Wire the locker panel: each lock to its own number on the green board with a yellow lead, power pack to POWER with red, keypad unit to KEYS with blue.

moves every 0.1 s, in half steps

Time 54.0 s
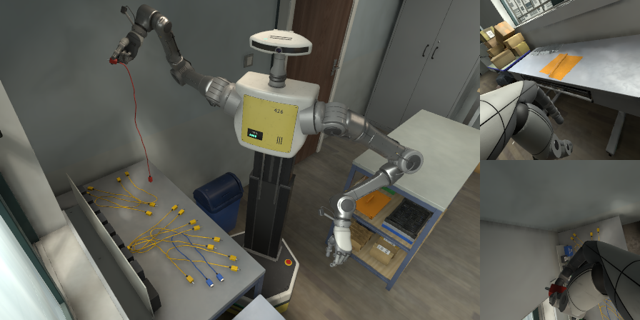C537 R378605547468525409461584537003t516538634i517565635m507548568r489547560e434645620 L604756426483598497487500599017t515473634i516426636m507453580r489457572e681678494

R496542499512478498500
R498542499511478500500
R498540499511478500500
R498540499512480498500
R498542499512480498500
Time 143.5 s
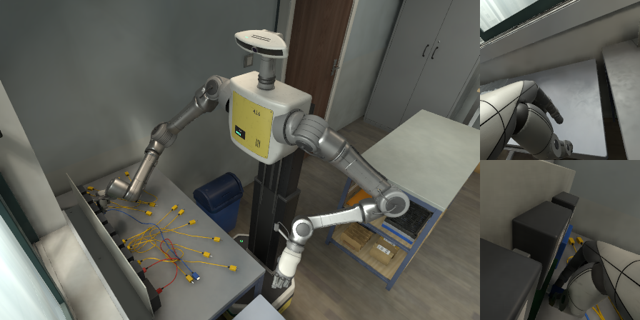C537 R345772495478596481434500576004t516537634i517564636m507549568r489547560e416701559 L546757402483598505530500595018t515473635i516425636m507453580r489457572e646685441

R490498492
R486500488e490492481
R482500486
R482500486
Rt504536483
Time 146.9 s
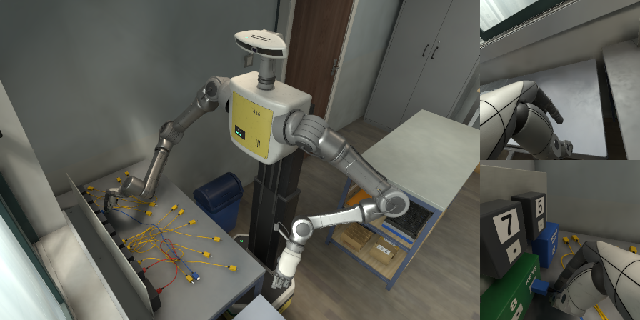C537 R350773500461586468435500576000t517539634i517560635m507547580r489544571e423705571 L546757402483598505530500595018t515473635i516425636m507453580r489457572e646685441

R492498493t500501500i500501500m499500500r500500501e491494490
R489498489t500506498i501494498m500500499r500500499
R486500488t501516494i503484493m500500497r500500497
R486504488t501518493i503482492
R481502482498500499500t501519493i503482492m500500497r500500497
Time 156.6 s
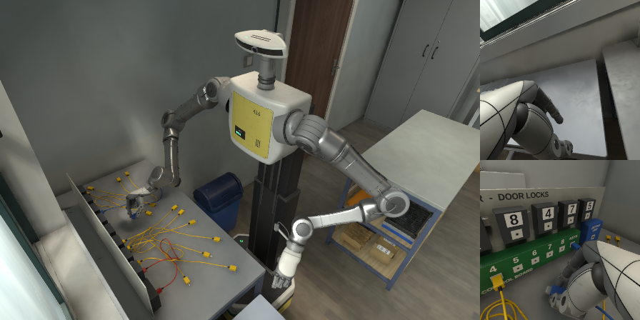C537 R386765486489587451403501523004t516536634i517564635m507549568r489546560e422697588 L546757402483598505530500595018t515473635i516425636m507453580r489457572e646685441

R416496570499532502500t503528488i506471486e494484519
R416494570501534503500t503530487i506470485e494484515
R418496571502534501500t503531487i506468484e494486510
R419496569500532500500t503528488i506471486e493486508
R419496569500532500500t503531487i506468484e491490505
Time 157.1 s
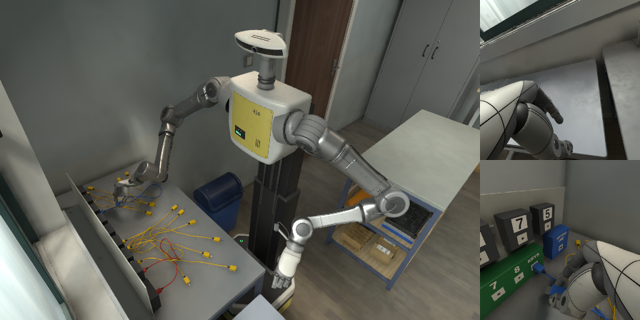C537 R363765504476586456413501550004t516536634i517564635m507549568r489546560e421693593 L546757402483598505530500595018t515473635i516425636m507453580r489457572e646685441

R416494570502532501500t503531487e491490501
R416494570502532501500t503531487e489492496
R416498565501532503500t504531487e487494488
R419506558501530503500t504531487e487500478
R428526529500522500500t504531487
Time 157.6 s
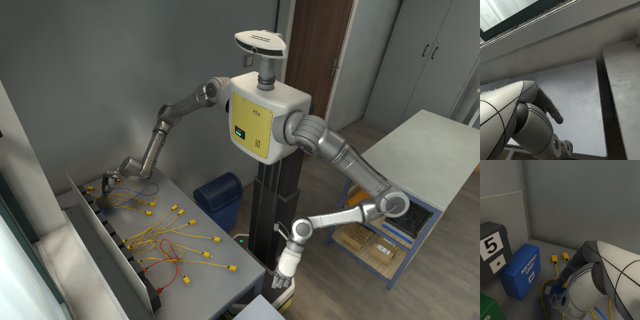C537 R340765522464586465431500572004t516536634i518564635m507549568r489546560e418691591 L546757402483598505530500595018t515473635i516425636m507453580r489457572e646685441

R442548500500514500500t504531487
R457544478t504531487
R470528473t504531487
R486510481t504531487
Rt504531487
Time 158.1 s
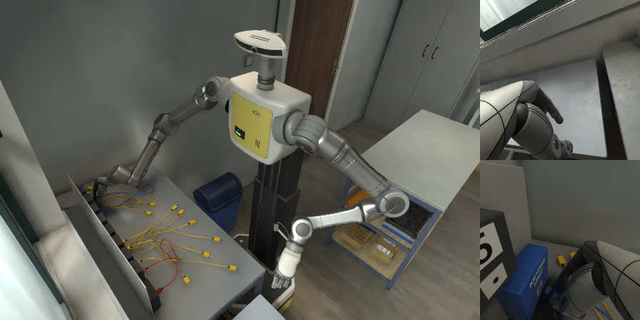C537 R329774519462587467435501576004t516536634i518564635m507549568r489546560e416696578 L546757402484598505530500595018t515473635i516425636m507453580r489457572e646685441

Rt503528489i505471486
R502498501t502520493i503478491m500500499r500501500
Rt501513496i502485494
Rt501514496
Rt502514496
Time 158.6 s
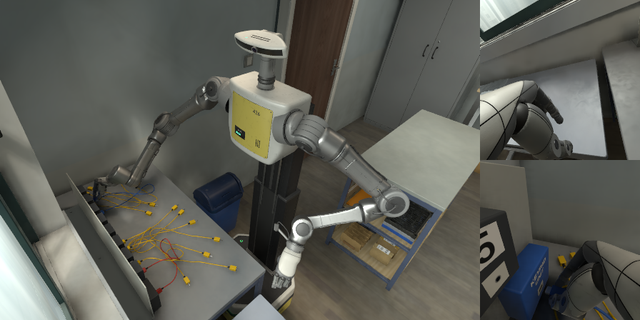C537 R329774519462587467435500576005t516535634i517563635m507549567r489547560e417696578 L546757402483598505530500595018t515473635i516425636m507453580r489457572e646685441

Rt502515496m500500501
R494496498503498499500t502516495
R488496493503496499500t502516495i502486495
R488496491503496499500t502516495
R494498493t502516495
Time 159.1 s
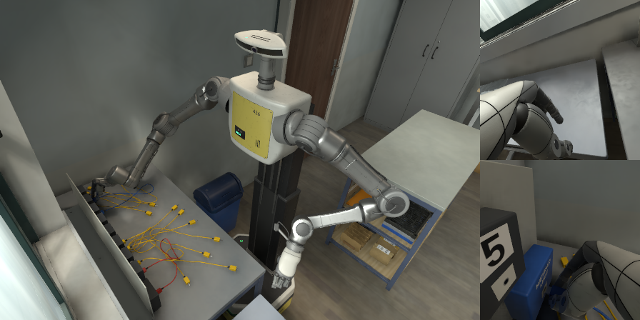C537 R327774518463587468434500575005t516534634i517563635m507549568r489547560e415696576 L546757402483598505530500595018t515473635i516425636m507453580r489457572e646685441

R497498497t502516495
R497498497t502516495
Rt502517494i503484494
R499498497t502521493i503481493r500499500
Rt503524492i504478491
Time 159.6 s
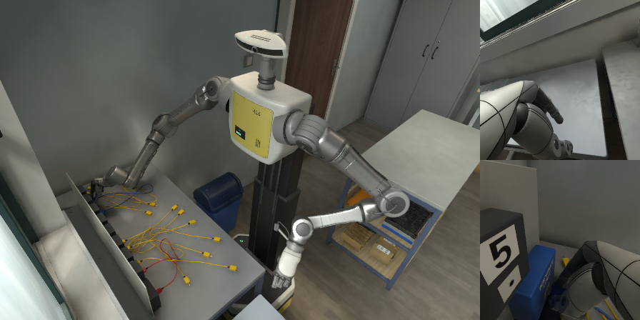C537 R327774517464588468434500575005t516535634i517563635m507549568r489547560e415696575 L546757402483598505530500595018t515473635i516425636m507453580r489457572e646685441

Rt503527490i505475489
Rt504533486i506470485
R494500493t505535484i507467483
R487500488t505535484e490496481
R484500485t505535484
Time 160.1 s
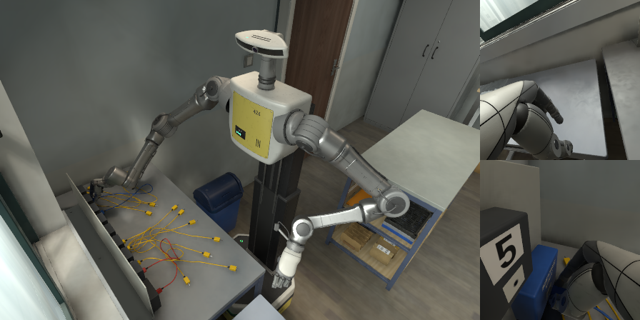C537 R326774516464588468434500575004t516535634i517563635m507549568r489546560e415696573 L546757402483598505530500595018t515473635i516425636m507453580r489457572e646685441

R484500485t504535485
R487502488t504535484
Rt504536484
R493500495t504536484
R499500497t504536484
R498500499t504535484
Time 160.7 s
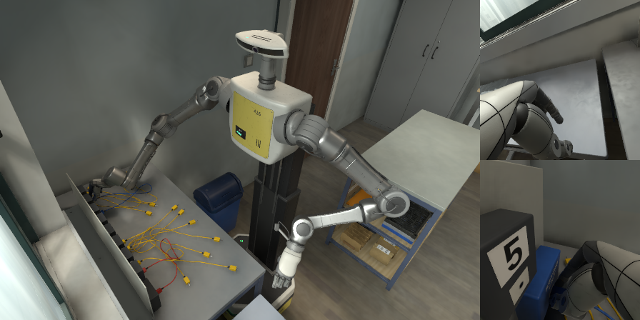C537 R325774516464588468434499575004t516535634i517563635m507549568r489546560e414696572 L547757402483598505530500595018t515473635i516425636m507453580r489457572e646685441

Rt504535484
Rt504535484
Rt504535484
Rt503529488i505473487
R499498497t501511497i502489497
R502498501t500499500i499500500
Ri499500500
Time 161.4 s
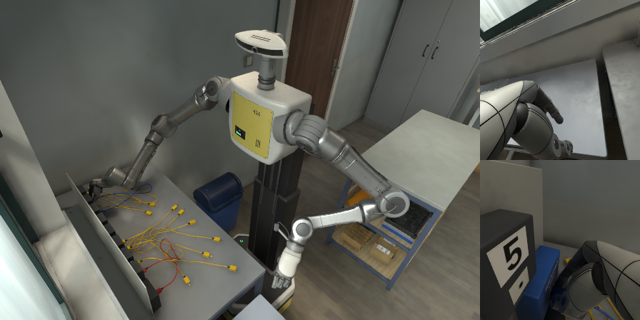C537 R325774516464588468434499575005t516535634i517564635m507549568r489546560e414696573 L546757402483598505530500595018t515473635i516425636m507453580r489457572e646685441

R502498501i500500499
R514478503500498500500t500500499i500500499
R530458506500494500500t500498500i500502500
R557460493498482499500t499494500i500505500m500500502r500499503
R582480473498468499500t499493500i500508500m500501504r500498506e510484556
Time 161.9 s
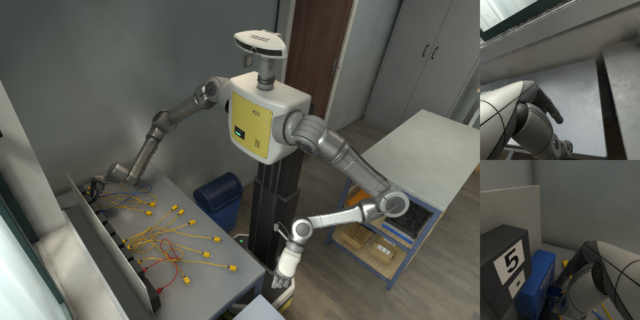C537 R329769516465587467431500573009t516532634i517567635m507549568r489546560e415693581 L546757402484598505530500595018t515473635i516425636m507453580r489457572e646685441

R596492459500460500500m500499505r500497507e513488548
R598496455500460500500t500498500m499498508r500499506e514492540
R598498455498460499500m499498508r500500505e514494536
R598498455498458499500m500500502e512494530
R598498455498458499500i499500500m500500503r500500502e509494525
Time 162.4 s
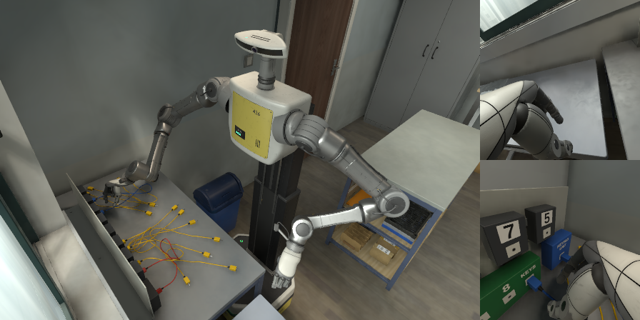C537 R356767503479587456409499542018t515526634i517574635m507547578r489544570e418691591 L546757402483598505530500595018t515473635i516425636m507453580r489457572e646685441

R598498455498458499500e508496518
R598496453498458499500e507498514
R598496453498458499500e505500509
R596498454498460499500e502500505
R596498454500460500500
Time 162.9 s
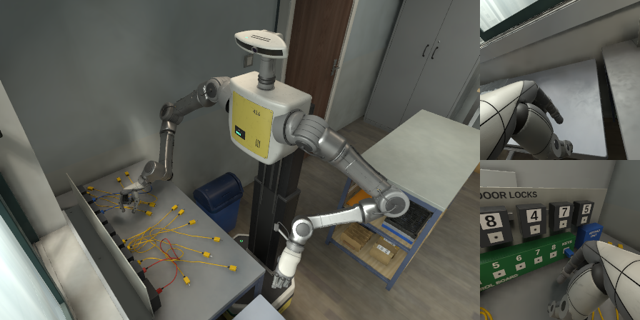C537 R382766491496587451400499508018t515527634i516575635m507546580r489544571e420691595 L546757402483598505530500595018t515473635i516425636m507453580r489457572e646685441

R597496452500458500500
R598496453499458497500e499502493
R598496453499458497500e494502487
R597496452498458499500e492504482
R597496452498458499500e491506475
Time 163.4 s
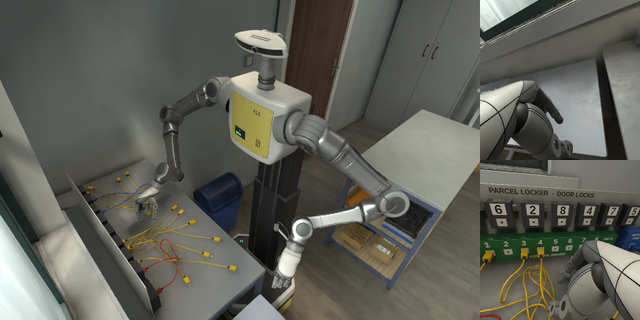C537 R408765479513587453404499471018t515527634i516575635m507546580r489544571e420692592 L546757402483598505530500595018t515473635i516425636m507453580r489457572e646685441

R597498452499460497500e488508470
R597496452499460497500e488508465
R597496451498458499500e487508458
R595496450500458500500e485508451
R597496452501460498500e483508446
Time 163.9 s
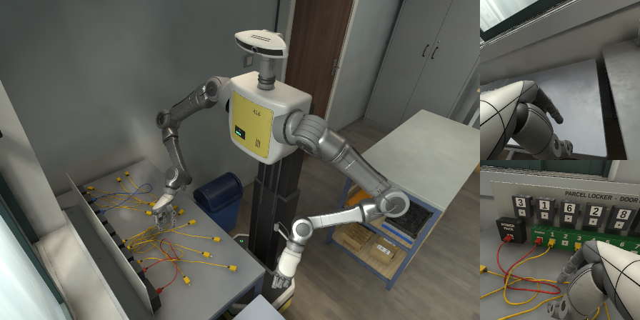C537 R433765466529587461421499439018t515527634i516575635m507546580r489544571e417694582 L546757402483598505530500595018t515473635i516425636m507453580r489457572e646685441

R597496452499460497500e481506439
R597496452498460499500
R595496452500460500500
R597496452501458498500e482502415
R594504454501460498500e486502410
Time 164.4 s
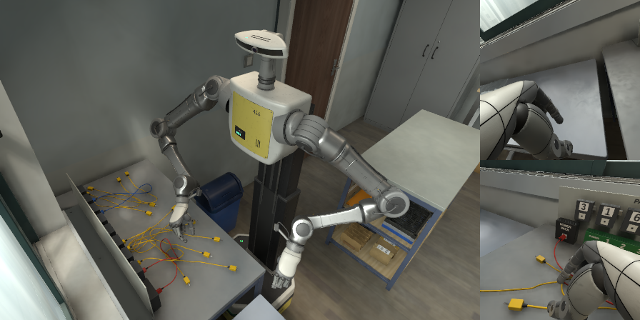C537 R459764454542587474447500415018t515527634i516575635m507546580r489544571e413697564 L546757402483598505530500595018t515473635i516425636m507453580r489457572e646685441

R586518457500464500500e497506415
R556534473500476500500e512516444
R523546490e519522480
R503534503
R499512504
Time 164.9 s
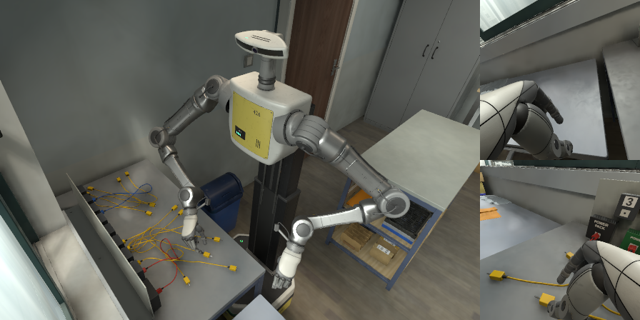C537 R472772448546587482463500407018t515527634i516575635m507546580r489544571e416701553 L546757402483598506530500595018t515473635i516425636m507453580r489457572e646685441

hold
R499500502
R502502501t500501500
R514518497t500502500i500499500
R526536493498498499500t501513497i502488497m500501498r500500499
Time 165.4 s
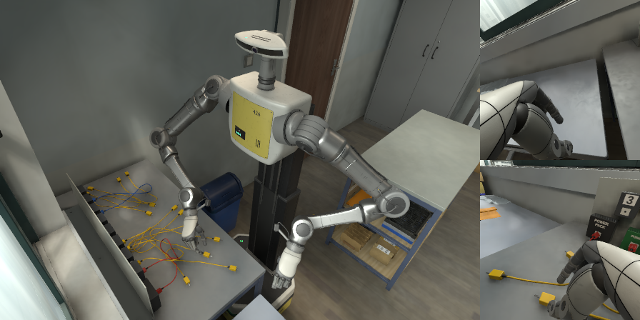C537 R472774448546587482463500407017t515527634i516575635m507546580r489544571e417702552 L546757402483598506530500595018t515473635i516425636m507453580r489457572e646685441

R526544493t500501500i500498500m500501500r500500501
R517540494t500506499i501495499r500500499
R509524499t501515496i502486496m500500498r500500497
Rt499499500i499501500m500500501r500499500
R501500503t498492502i498507502r500500502
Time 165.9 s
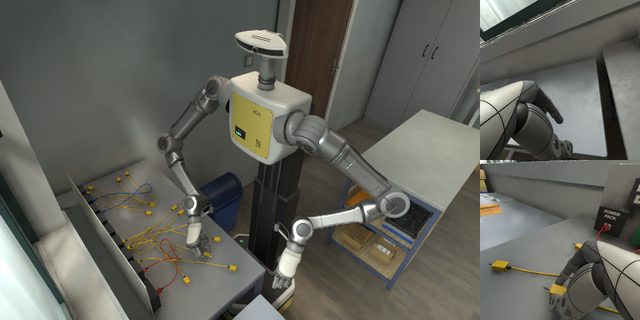C537 R476782446547586482464500407005t516536633i517566634m507547578r489543569e424708552 L546757402483598506530500595018t515473635i516425636m507453580r489457572e646685441

Rt498491502i498508502r500500502
Rt498491502i499504501
Rt499496501i500499500
Rt500503501i500495500
Ri500495500
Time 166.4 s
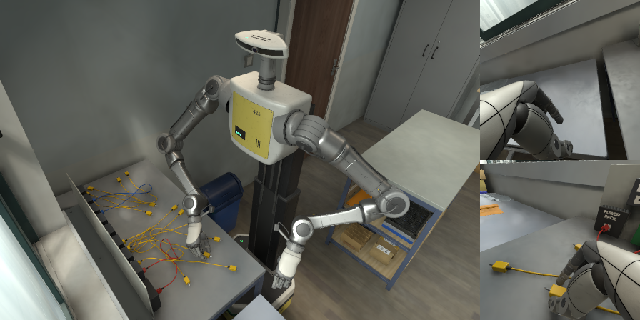C537 R476782446547586482464500407009t516533634i516570636m507547580r489543571e424708552 L546757402483598505530500595018t515473635i516425636m507453580r489457572e646685441

Rt501504500i501495500
Rt501505500i501494500
Rt501505500i501494500
Rt500505499i500496499
Rt502518494i503484494m500500497r500500498
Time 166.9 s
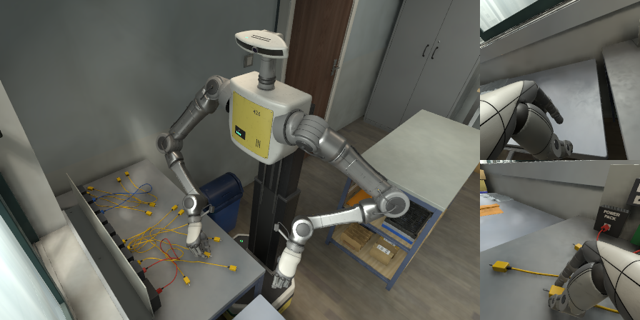C537 R476782446547586482464500407005t516535635i517565636m507547580r489543571e423708552 L546757402483598505530500595018t515473635i516425636m507453580r489457572e646685441

Rt503530487i505473487r500500497
Rt504534484i506469484m500500496r500500497
Rt504534485i505469485m500500497r500500497
Rt504534485i506469485m500500497r500500497
Rt504534485m500500497r500500497
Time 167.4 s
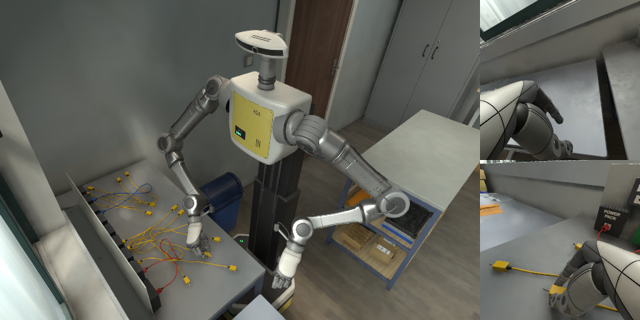C537 R477782446547586482464500407003t516536634i517564635m507548575r489544566e424708552 L546757402483598505530500595018t515473635i516425636m507453580r489457572e646685441

Rt504534485m500500497r500501497
R499500502t504534485m500500497r500501497
R499484502t504534485m500500497r500501497
R499464502t504534485m500500497e477480493
R497442503500504500500t503528489i504475489m500500497r500501498e466470493
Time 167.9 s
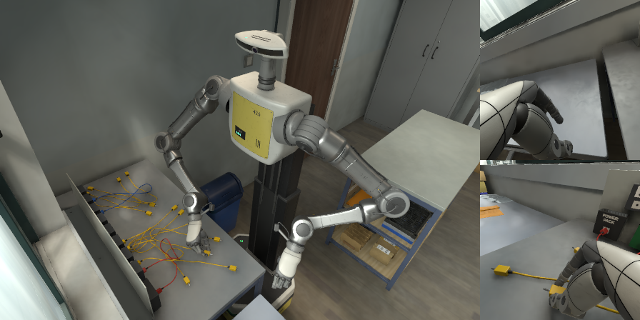C537 R476777446546587481464500407003t516536634i518564635m507548570r489545562e422706551 L546757402483598506530500595018t515473635i516425636m507453580r489457572e646685441

R490430503500508500500t502521493i503481493m500500497r500501498
R481442503500518500500t502524491i502477491m500501498r500501499
R468468504500530500500t503527489i502474488r500501499
R461486506500538500500t504531487i506471486
R459492505500540500500t504533485i506468484e529524531
